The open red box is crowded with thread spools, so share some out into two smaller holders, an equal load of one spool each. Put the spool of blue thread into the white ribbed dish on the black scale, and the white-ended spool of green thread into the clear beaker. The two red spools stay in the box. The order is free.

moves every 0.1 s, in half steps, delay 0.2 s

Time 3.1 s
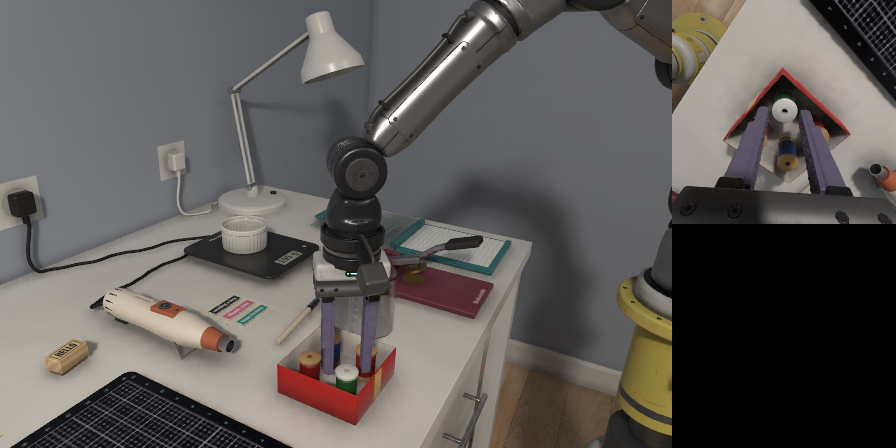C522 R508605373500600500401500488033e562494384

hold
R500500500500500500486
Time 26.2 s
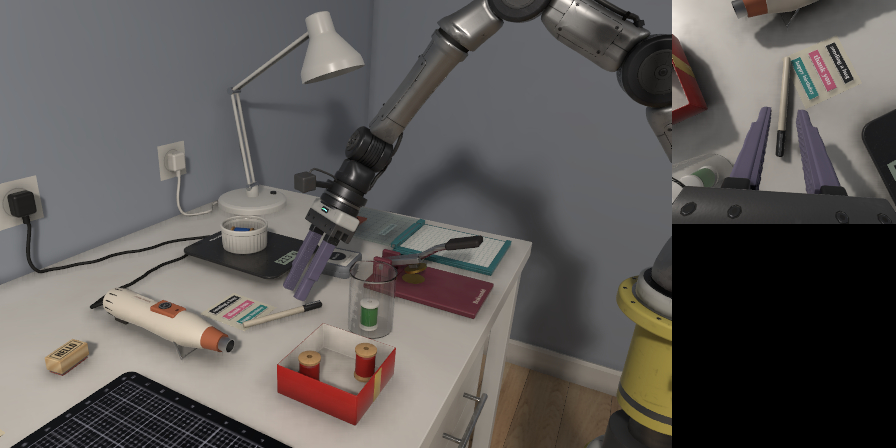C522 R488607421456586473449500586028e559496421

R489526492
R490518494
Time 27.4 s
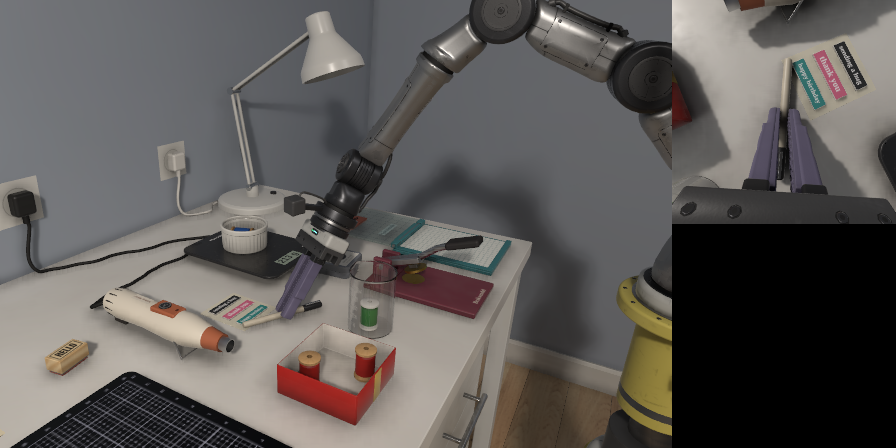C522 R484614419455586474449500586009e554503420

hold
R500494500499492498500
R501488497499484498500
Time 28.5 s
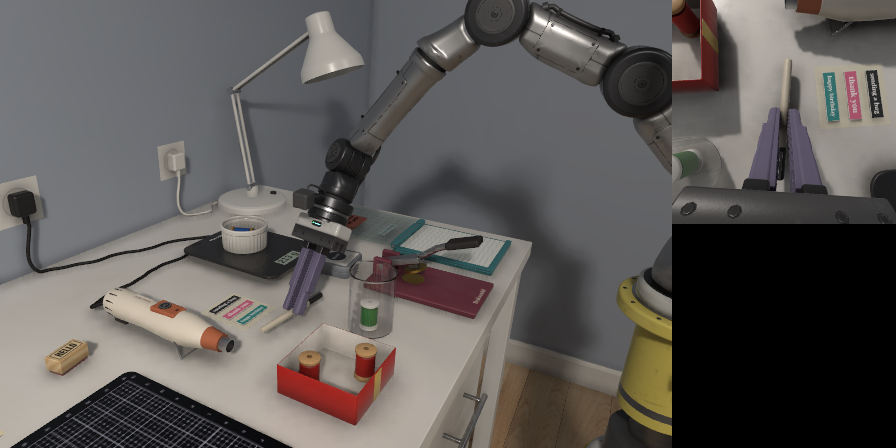C522 R489611417470586459419500559009e554504423

R505512497500478500500
R502510499500490500500
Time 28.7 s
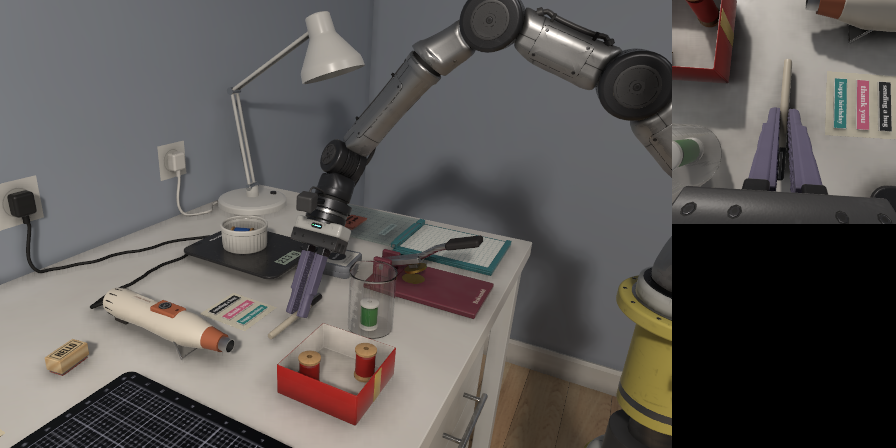C522 R490612416475586455413500549009e553505424

R502506499500496500500
R502502499500500500517
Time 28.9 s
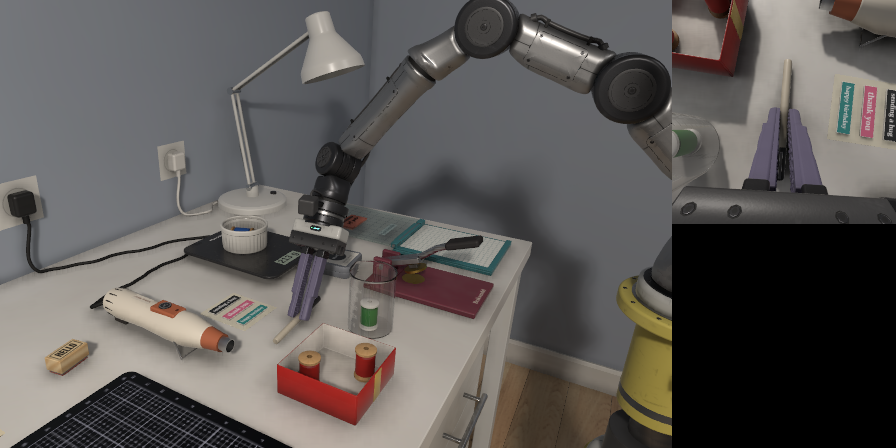C522 R490614416478586453409500542009e551507425

hold
R500500500500500500500
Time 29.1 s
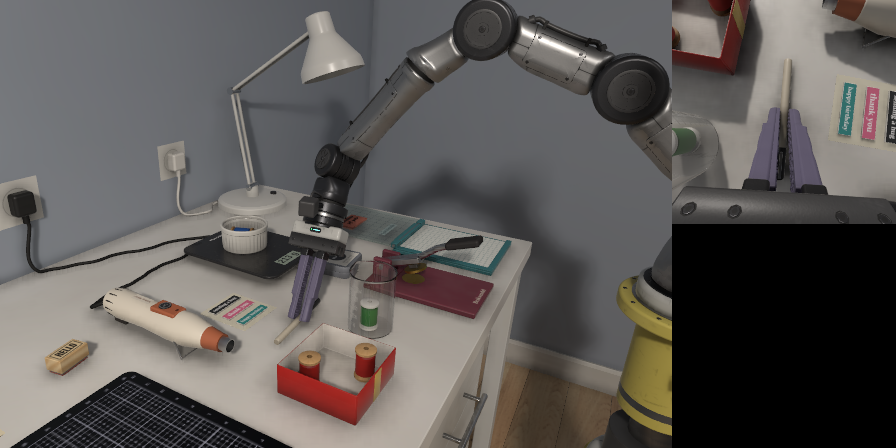C522 R490614415479586453409500541010e551508425

hold
hold
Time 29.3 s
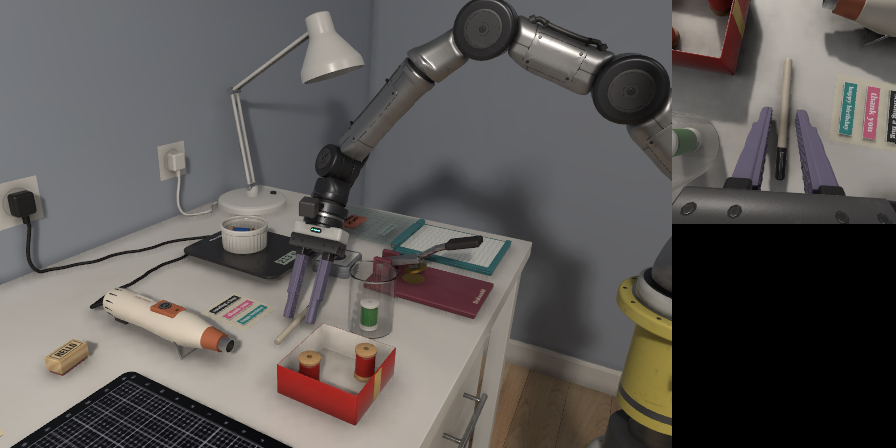C522 R491614415478586453409500542026e551508425

hold
R499488503
R500474504500500500540
R504456507500500500540
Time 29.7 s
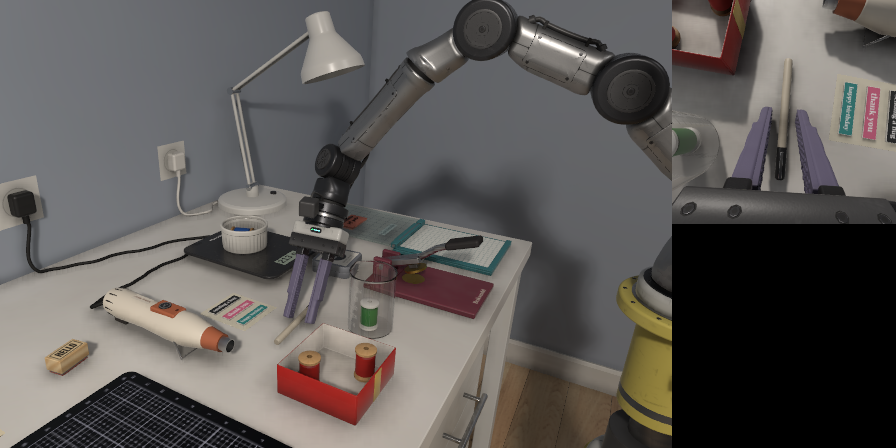C522 R491614415479586453409500542026e551507425

R506440508500504500540
R505422509500516500527
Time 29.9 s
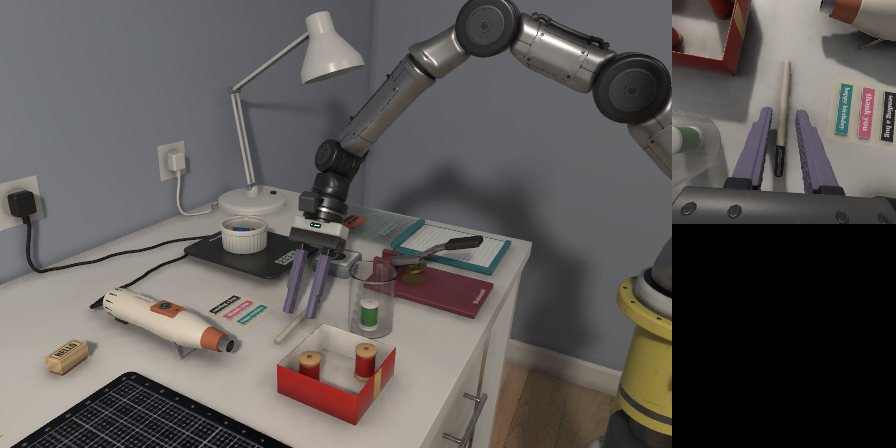C522 R491610416479586453409500542035e553505425

R506412508498526501500
R512410505498532501500
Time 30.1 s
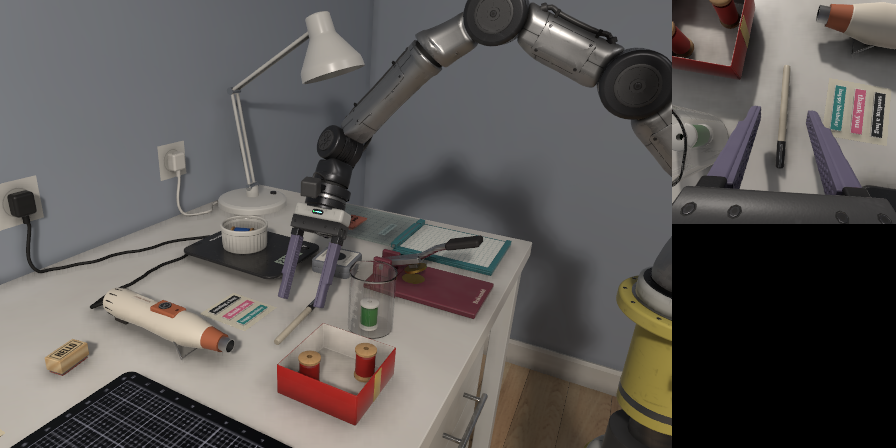C522 R491605417478586453410500543057e555502424

R515412503498534501500
R518416500496532502500
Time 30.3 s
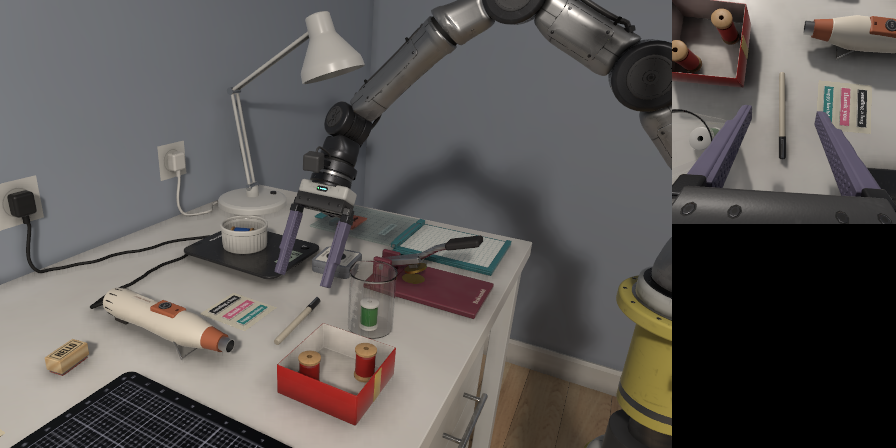C522 R492595418473585455414500551070e560495423

R520422499498528501500
R518434495498524501500
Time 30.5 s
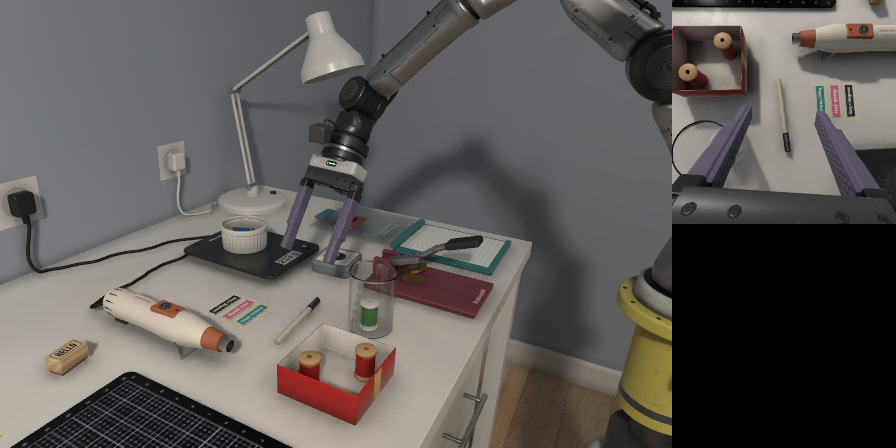C522 R493585418467585459422500562070e567487420

R515448494498520501500
R512464496498514501500
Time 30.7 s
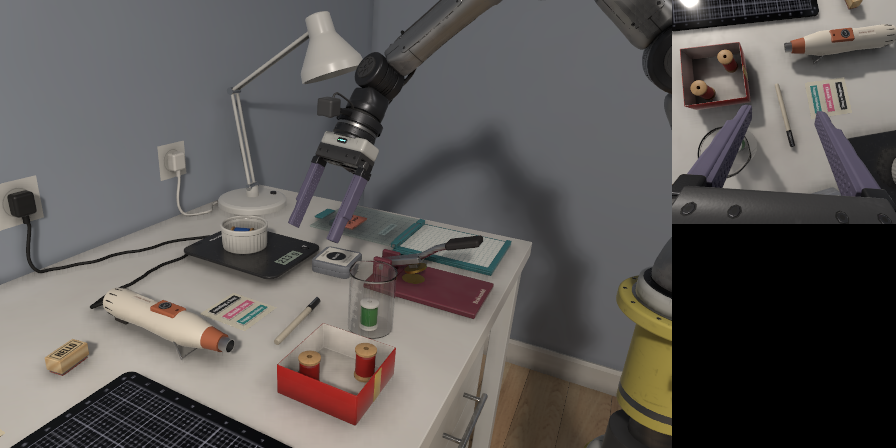C522 R496577418462584462429500570070e574481417

R508476498500508500500
hold
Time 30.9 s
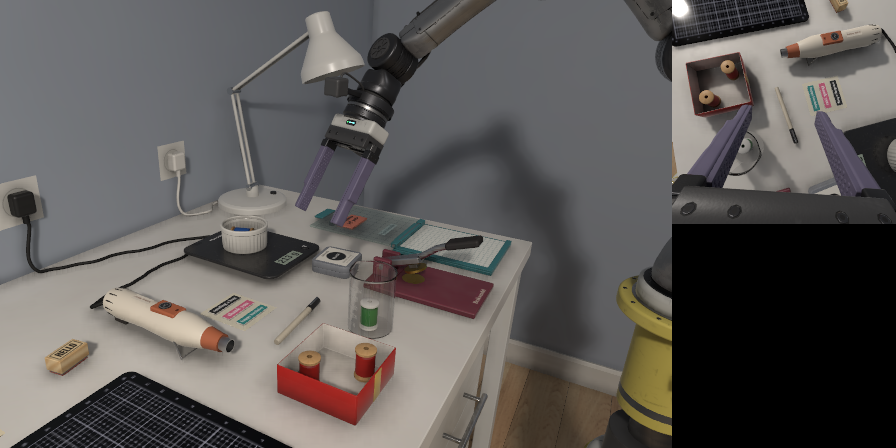C522 R497571417459584465435500576070e579477415

R502498499
hold
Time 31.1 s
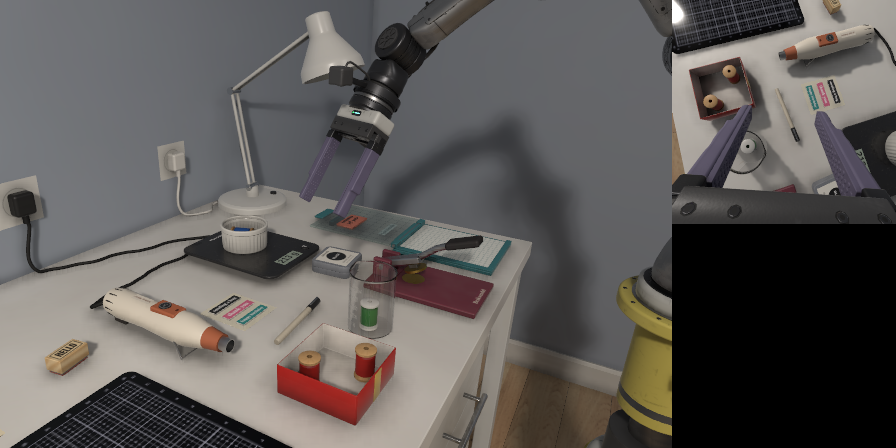C522 R498568417457584466438500578070e581476413

R500500500
hold
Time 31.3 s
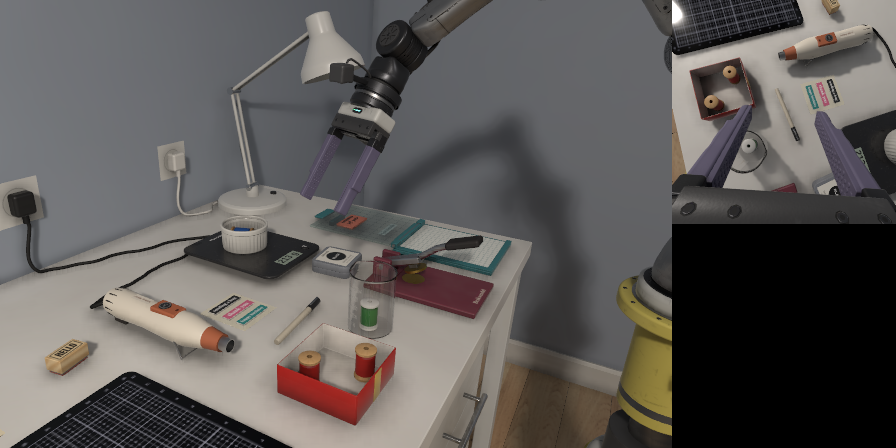C522 R498568417457584466438500578070e581476413

hold
hold
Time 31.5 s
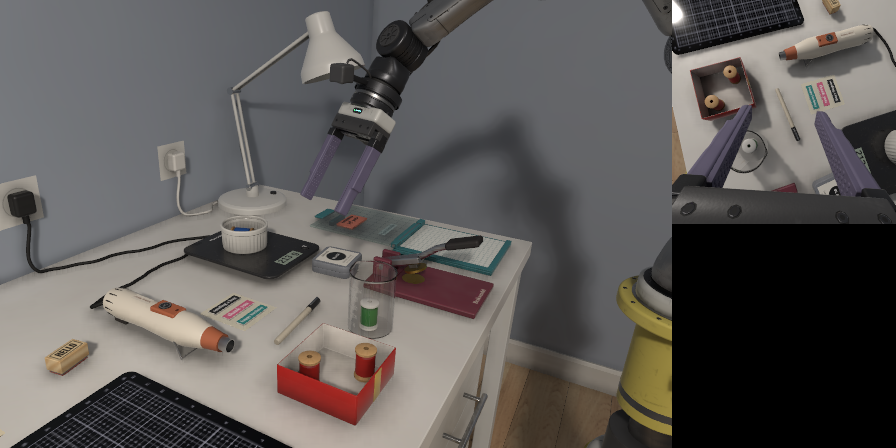C522 R498568417457584466438500578070e581476413

hold
hold
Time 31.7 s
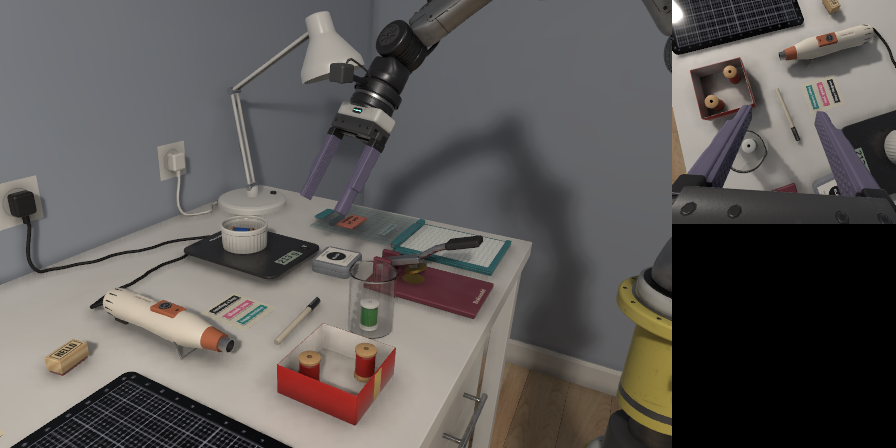C522 R498568417457584466438500578070e581476413

hold
hold
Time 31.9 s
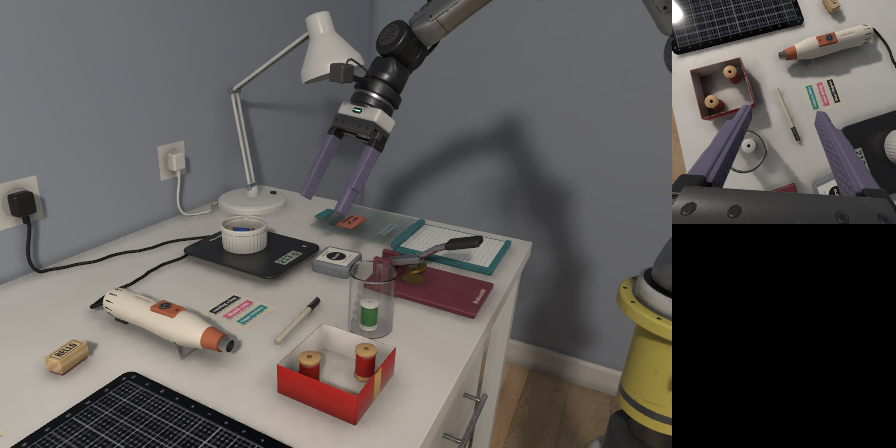C522 R498568417457584466438500578070e581476413

done
